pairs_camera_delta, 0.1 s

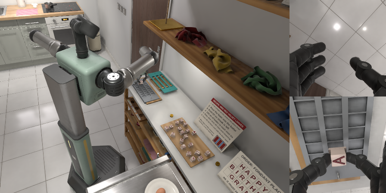R -29 -140 1697, -15 75 64, -89 18 -42, 18, tips 0 -17 144, 23 83 143, 0 18 146, -23 80 144. L -797 -221 1869, -7 76 65, -87 -36 33, 40, tips 0 29 145, 23 -28 147, 0 -28 147, -23 -28 147. Base. Camera 1104, 6 -75 -66

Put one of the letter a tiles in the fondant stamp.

R: position x=+3 y=+9 z=+5 rotation rx=+2.7 ry=-2.8 rz=+3.5 grip=-15 thumb thumb_x=+0 thumb_y=+18 thumb_z=-8 index index_x=+0 index_y=+5 index_z=-4 middle middle_x=+0 middle_y=-29 middle_z=-14 ring ring_x=+0 ring_y=-2 ring_z=+1 | L: position x=+1 y=+0 z=-1 grip=+1 thumb thumb_x=+0 thumb_y=+0 thumb_z=+0 index index_x=+0 index_y=+1 index_z=+0 middle middle_x=+0 middle_y=+1 middle_z=+0 ring ring_x=+0 ring_y=+1 ring_z=+0
